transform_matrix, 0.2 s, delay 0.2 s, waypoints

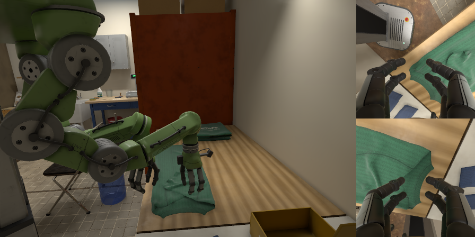R 406 -230 96, 0 0 -100, -43 -91 0, 43, tips 19 -30 147, 18 29 147, -18 29 147, -18 -29 147. L 285 -91 98, 0 0 -100, 98 17 0, 42, tips 18 29 147, 18 -29 147, -18 -29 147, -18 29 147. Base. Camera -62 -664 533, 67 70 -25, 72 -70 -5
right matrix: 0.905 -0.425 -0.004 0.406 -0.425 -0.905 0.000 -0.230 -0.003 0.002 -1.000 0.096; gripper: 0.043; thumb: 0.019 -0.030 0.147; index: 0.018 0.029 0.147; middle: -0.018 0.029 0.147; ring: -0.018 -0.029 0.147
left matrix: -0.173 0.985 -0.001 0.285 0.985 0.173 0.004 -0.091 0.004 0.000 -1.000 0.098; gripper: 0.042; thumb: 0.018 0.029 0.147; index: 0.018 -0.029 0.147; middle: -0.018 -0.029 0.147; ring: -0.018 0.029 0.147
base: 0.000 0.000 0.000

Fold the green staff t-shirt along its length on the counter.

right matrix: 0.905 -0.425 -0.004 0.407 -0.425 -0.905 -0.002 -0.229 -0.003 0.004 -1.000 0.096; middle: -0.018 0.030 0.147
left matrix: -0.184 0.983 -0.001 0.285 0.983 0.184 -0.004 -0.090 -0.003 -0.002 -1.000 0.098; gripper: 0.043
base: 0.000 -0.069 0.117
